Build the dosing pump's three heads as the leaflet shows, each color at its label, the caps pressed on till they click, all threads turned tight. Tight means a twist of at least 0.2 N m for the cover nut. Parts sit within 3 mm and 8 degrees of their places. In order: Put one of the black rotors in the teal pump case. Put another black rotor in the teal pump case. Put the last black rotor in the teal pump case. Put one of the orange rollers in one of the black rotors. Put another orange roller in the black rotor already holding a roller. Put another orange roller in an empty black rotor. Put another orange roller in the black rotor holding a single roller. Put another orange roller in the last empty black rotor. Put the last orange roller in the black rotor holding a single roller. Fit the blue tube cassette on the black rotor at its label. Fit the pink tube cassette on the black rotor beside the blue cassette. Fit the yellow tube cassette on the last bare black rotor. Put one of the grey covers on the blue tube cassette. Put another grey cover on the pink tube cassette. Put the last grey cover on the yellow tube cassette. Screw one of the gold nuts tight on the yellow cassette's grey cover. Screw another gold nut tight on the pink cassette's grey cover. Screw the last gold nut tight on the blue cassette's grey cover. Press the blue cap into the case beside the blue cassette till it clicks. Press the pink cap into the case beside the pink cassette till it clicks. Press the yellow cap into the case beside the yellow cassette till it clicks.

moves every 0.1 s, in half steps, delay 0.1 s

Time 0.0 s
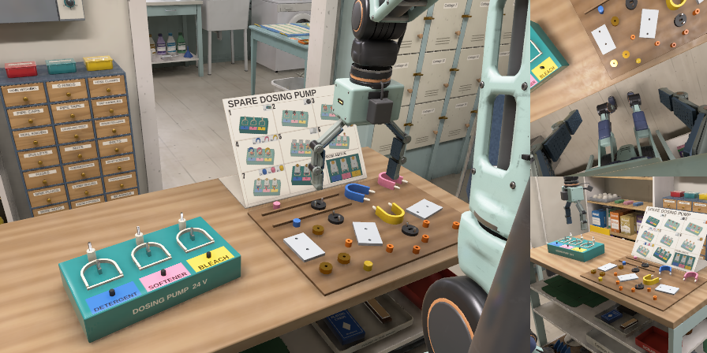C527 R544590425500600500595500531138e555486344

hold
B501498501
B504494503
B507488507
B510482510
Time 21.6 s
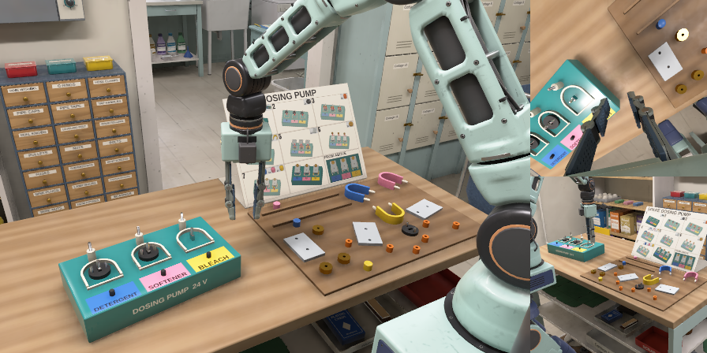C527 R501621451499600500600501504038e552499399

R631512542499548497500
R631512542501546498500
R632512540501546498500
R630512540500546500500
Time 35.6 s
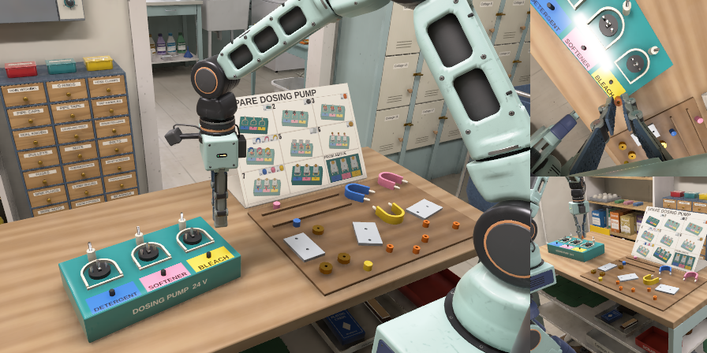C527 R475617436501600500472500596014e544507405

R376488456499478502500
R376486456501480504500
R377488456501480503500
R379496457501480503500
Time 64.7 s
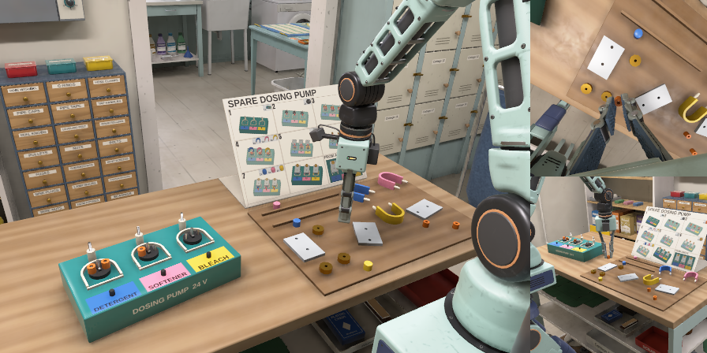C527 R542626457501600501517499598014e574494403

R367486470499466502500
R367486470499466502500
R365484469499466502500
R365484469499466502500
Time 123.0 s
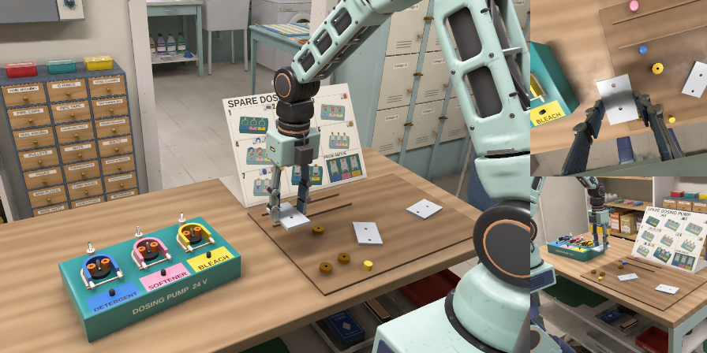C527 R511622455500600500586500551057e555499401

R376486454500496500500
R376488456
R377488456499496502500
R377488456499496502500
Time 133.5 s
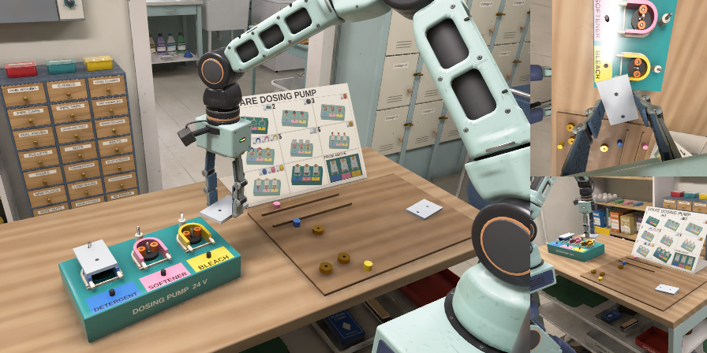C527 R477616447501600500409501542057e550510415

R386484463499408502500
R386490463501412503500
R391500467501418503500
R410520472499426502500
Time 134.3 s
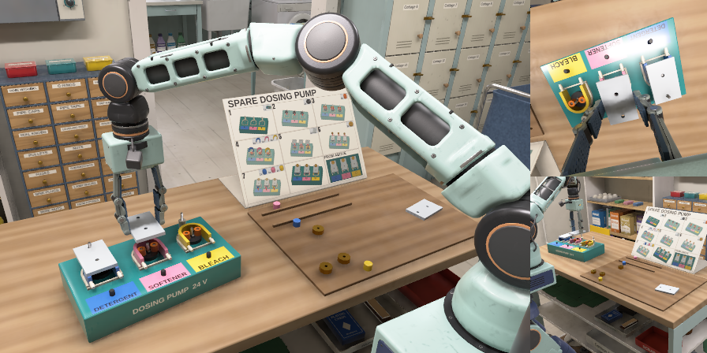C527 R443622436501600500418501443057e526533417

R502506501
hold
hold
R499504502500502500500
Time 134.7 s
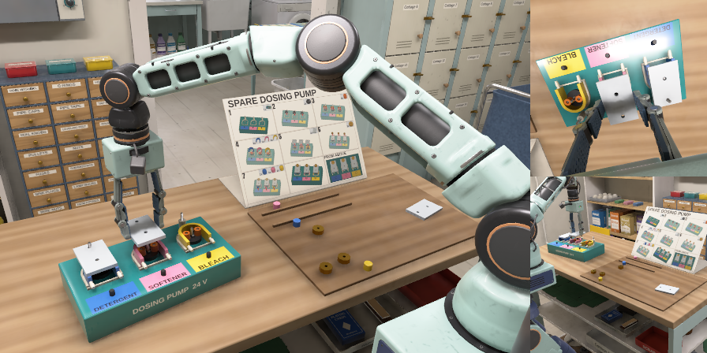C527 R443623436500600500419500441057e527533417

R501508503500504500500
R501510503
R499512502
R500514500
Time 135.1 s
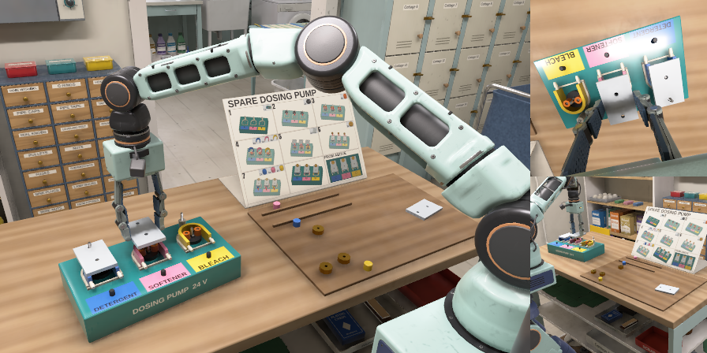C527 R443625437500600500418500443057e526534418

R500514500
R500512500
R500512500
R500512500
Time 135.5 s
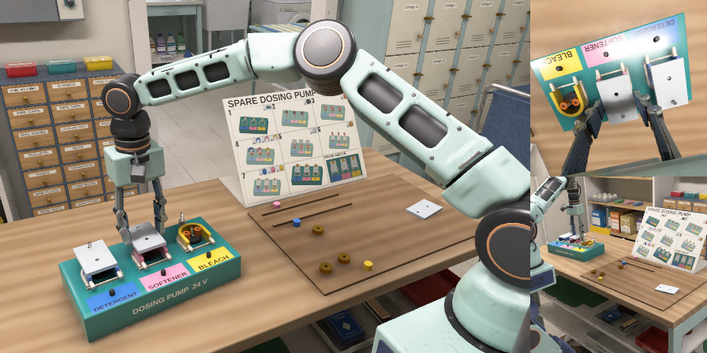C527 R443628437500600500418500443057e526535418

R500510500
R500506500
hold
hold
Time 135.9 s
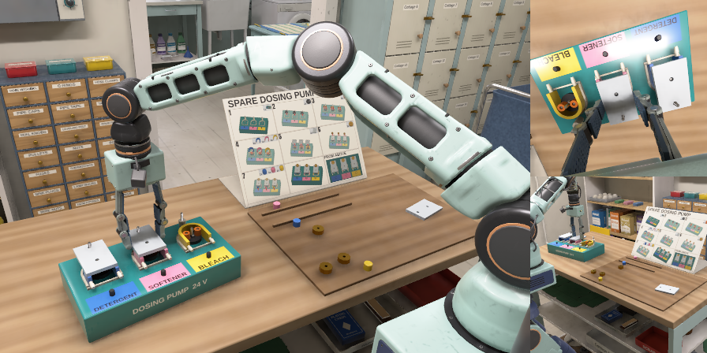C527 R443629437500600500418500443057e526536418

R500500500498500499513
hold
R500500500500500500500
hold
hold
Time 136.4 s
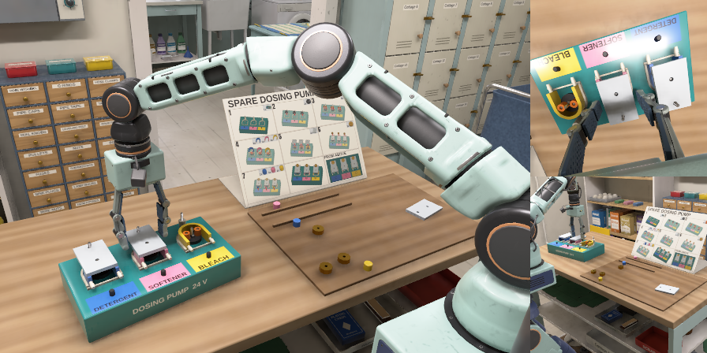C527 R443629437500600500418500443070e526536418

hold
R504472501
R515446507500504500506
R552442522500510500500
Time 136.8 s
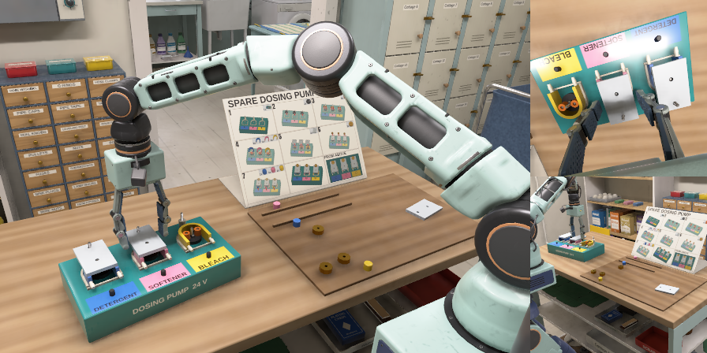C527 R443626437500600500418500443070e528533418

R591458537500518500500
R615480547500522500500
R623498548498524499500
R621510547498526499500
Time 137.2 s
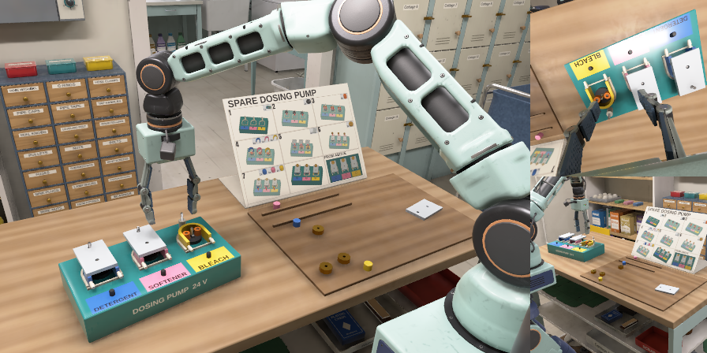C527 R463618446499600501411500455076e546518421

R623512550499528497500
R622512550499528497500
R622512550499530497500
R622512550498532499500
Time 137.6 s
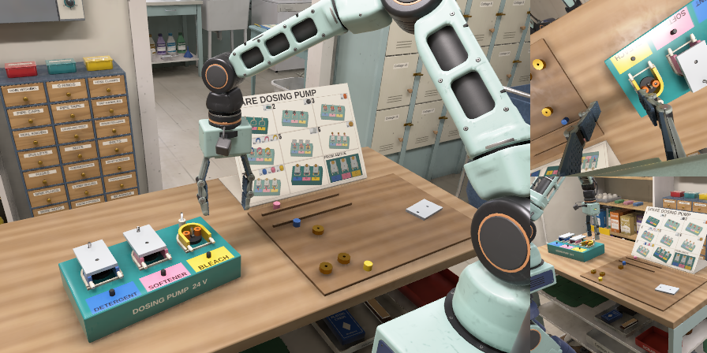C527 R490621456500600500403500474076e563510422

R622512550500532500500
R622514550501534498500
R621512549501534498500
R623512550499534497500
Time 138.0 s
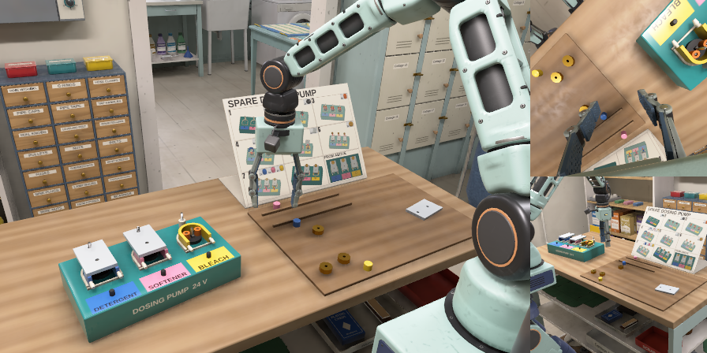C527 R517624467499600500400499499076e576505421

R622512550499534497500
R622514550501534498500
R622512550500534500500
R622512550500532500500
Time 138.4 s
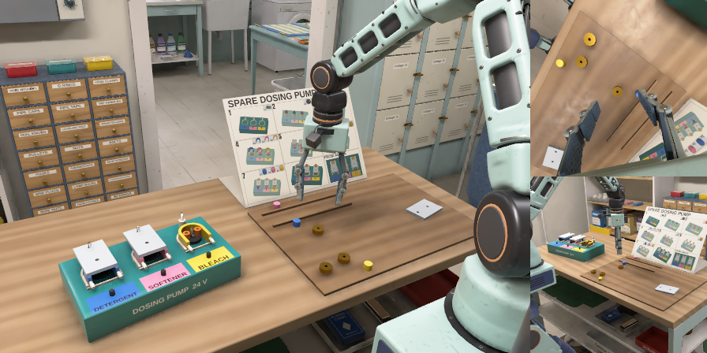C527 R544627478500600500403500525076e587504421

R622512550501532498500
R622512550501532498500
R621512549500532500500
R622514550500532500500
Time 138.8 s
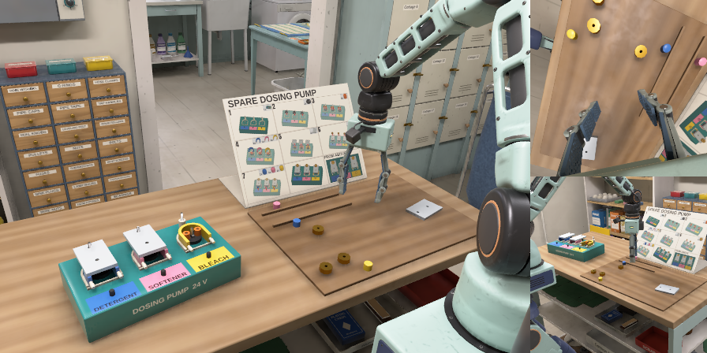C527 R570629489500600500412500548076e598507424

R622514550501528498500
R622514552501526498500
R619518549501526498500
R604526543501524498500
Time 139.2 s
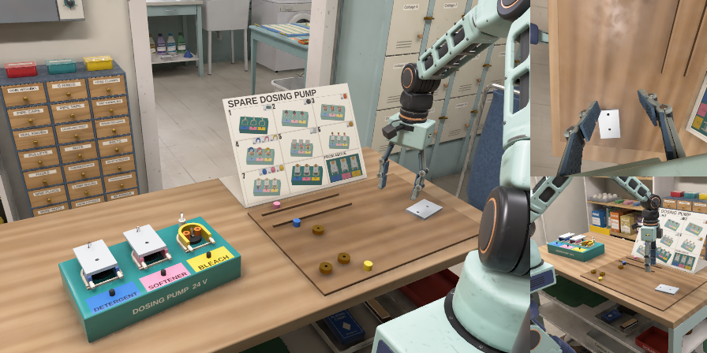C527 R597632500500600499424500565076e608515428

R587532536503522499500
R556536523503516499500
R530534512503510499500
R509522505
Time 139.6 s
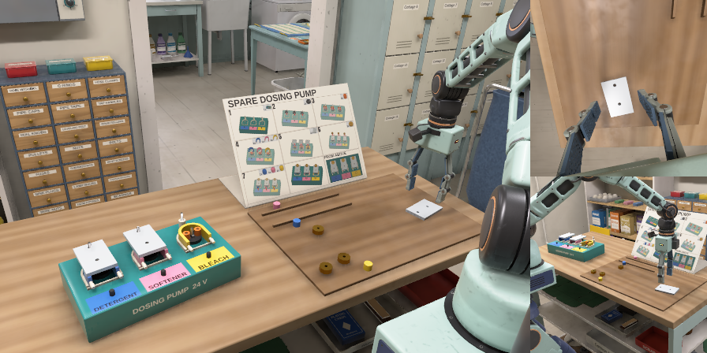C527 R613639507500600499435500576076e613522433

hold
R500500500500500500500
hold
hold
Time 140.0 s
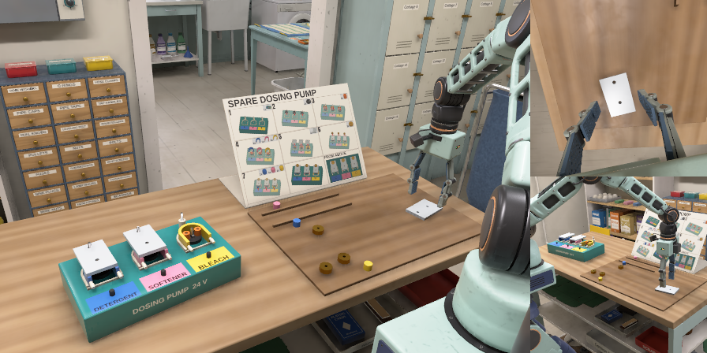C527 R614641507500600500435500576076e613523433

R500520500
R500538500
R500540500
R500530500
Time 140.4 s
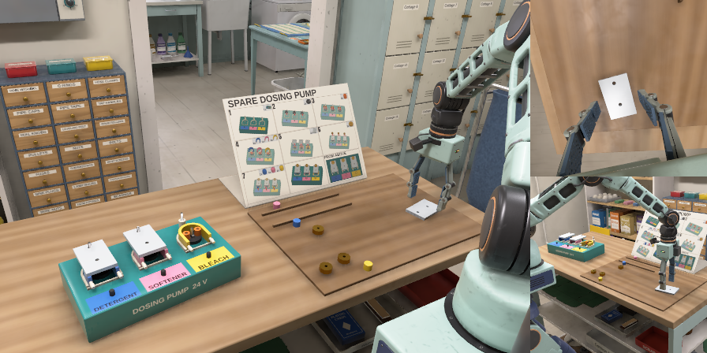C527 R614646507500600500435500576076e614526435

R500516500
hold
hold
R501500498500500500471
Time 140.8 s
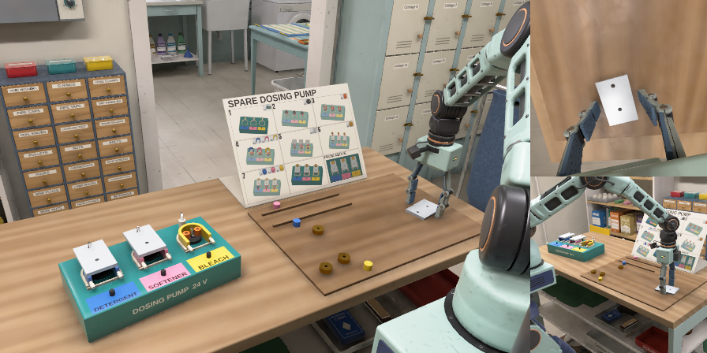C527 R614649507500600500435500576076e614527436

hold
hold
hold
hold
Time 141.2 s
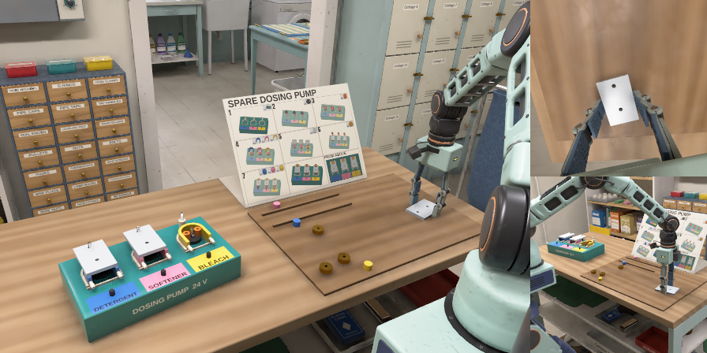C527 R614649507500600500435500576057e614527436

hold
hold
hold
R496470499500502500500
R487440496500504500500
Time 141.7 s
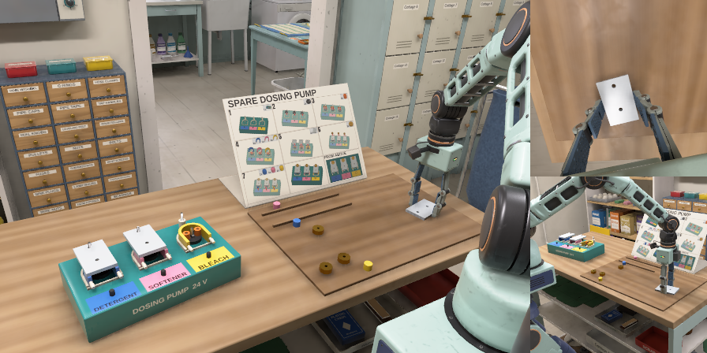C527 R614647507500600500436500577057e614526435

R449428483500514500500
R408442467498522499500
R383458458499528497500
R374472453498532499500
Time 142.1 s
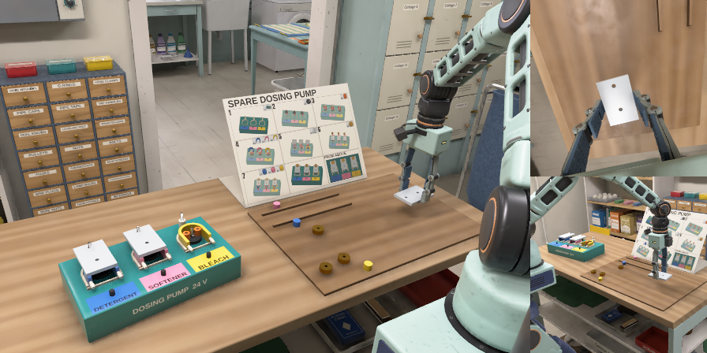C527 R597634501501600500448500585057e603514429

R372480453497536501500
R372482455499538502500
R372482455500540500500
R372482453498542499500
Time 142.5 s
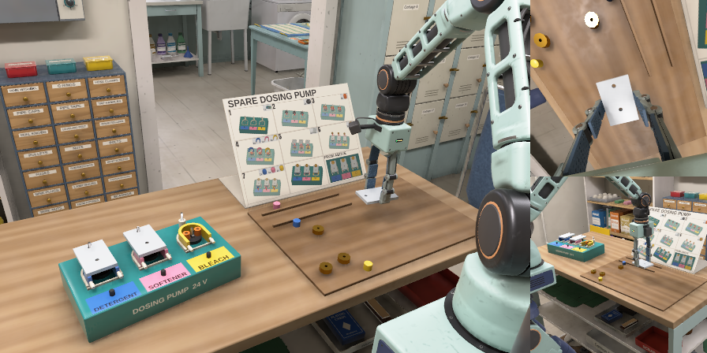C527 R569630491501600501474499597057e588506423

R372482453497542501500
R374484453499542502500
R374484455499544502500
R374482455500546500500
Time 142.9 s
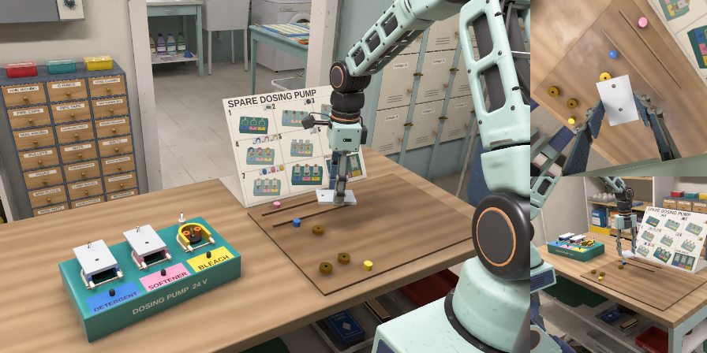C527 R541627480500600500506500600057e573503418

R374482455500544500500
R374482453499544502500
R374482455499544502500
R374482455499542502500
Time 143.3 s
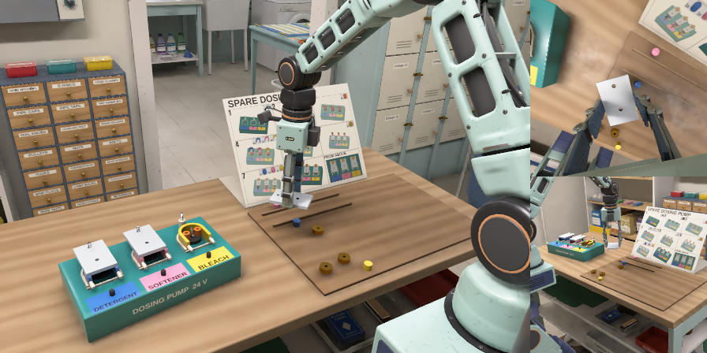C527 R513622470500600500539500592057e559504413

R372484455500542500500
R372484453500540500500
R372484455499538502500
R374486455499536502500
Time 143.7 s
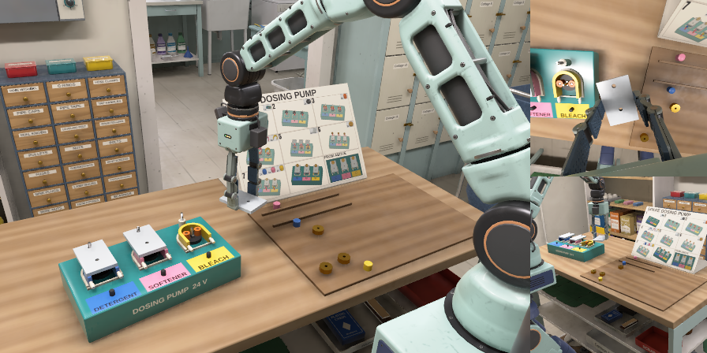C527 R485619460500600500565500576057e544509409

R387498460500532500500
R404512465500528500500
R436524476499522502500
R466530488501514503500
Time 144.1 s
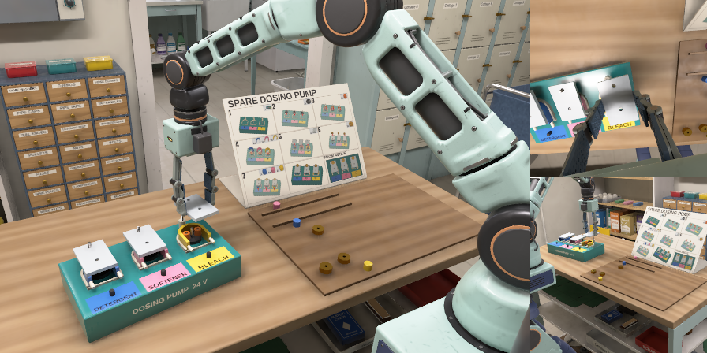C527 R464621452501600499580499561057e531518407

R489520496501506503500
R496508499
hold
hold
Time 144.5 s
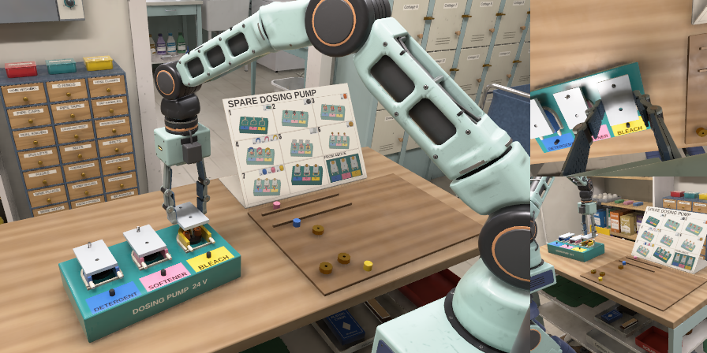C527 R463623452500600500581500558057e530519407

R501502498
R501504498
R501508498
R501512498
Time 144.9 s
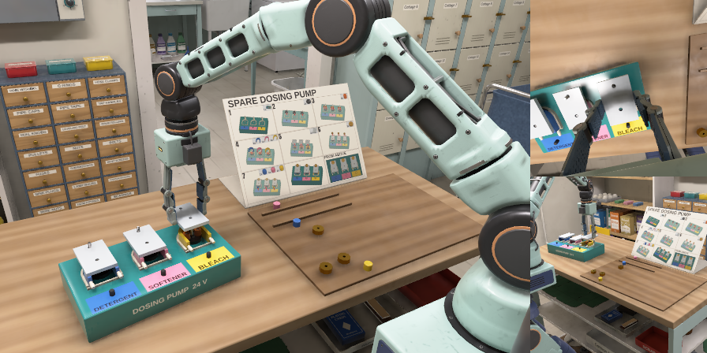C527 R463624452500600500581500558057e530519407

R500514500
R500514500
R500514500
R500512500
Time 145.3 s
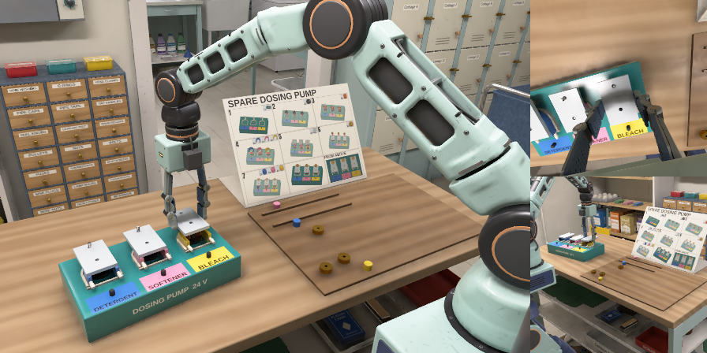C527 R463628451500600500581500558057e529520407

R500512500
R500510500
hold
R500502500
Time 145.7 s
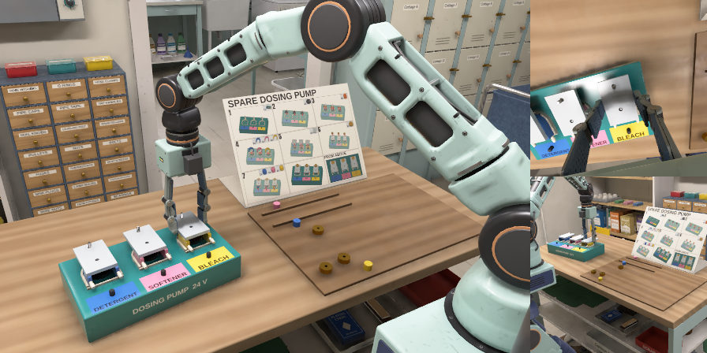C527 R463630451500600500581500558057e529521408

hold
hold
R499500502500500500513
hold
hold
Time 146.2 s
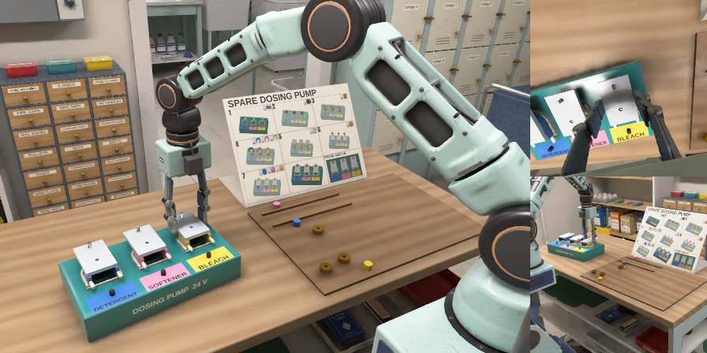C527 R463630452500600500581500559066e529521408

hold
hold
hold
R501474498
R509446499500496500476
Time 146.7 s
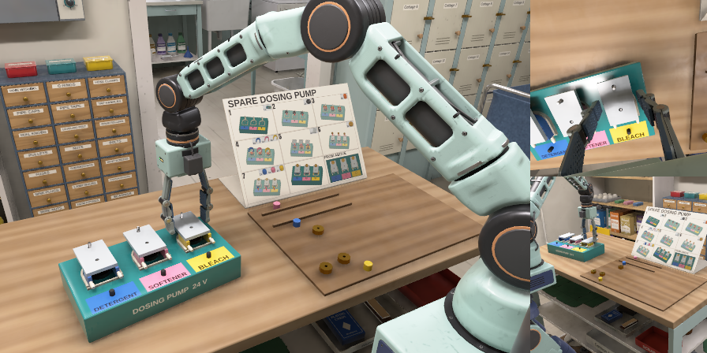C527 R463628452500600500581500558070e529520407

R543436498500488500500
R583446498500478500500
R611474497500472500500
R622500495498468499500
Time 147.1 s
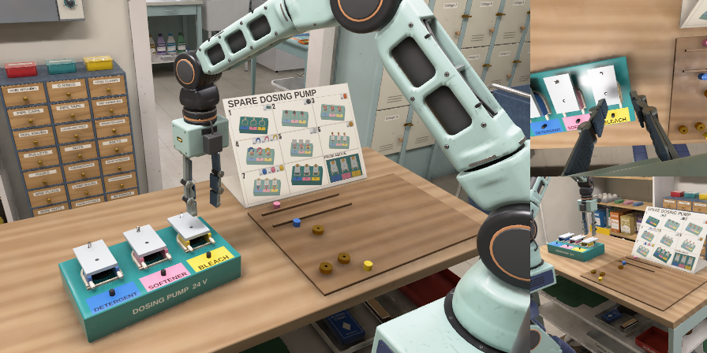C527 R478617451500600501572500570046e542507404

R625520494498464499500
R626524496501462498500
R624524495501460498500
R624524495499460497500
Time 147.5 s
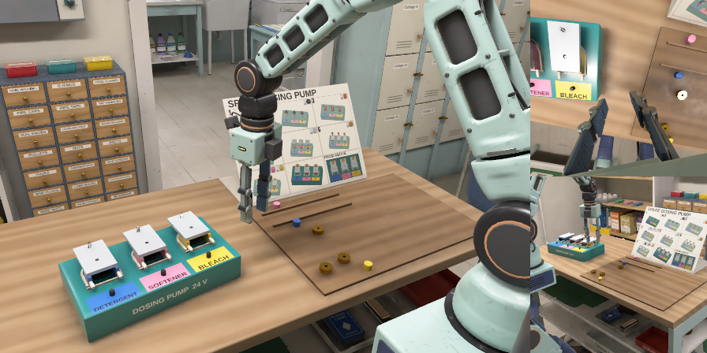C527 R505622450499600501549500587046e557498402

R626524496498460499500
R622526495498462499500
R622530495499462497500
R618536495501464498500
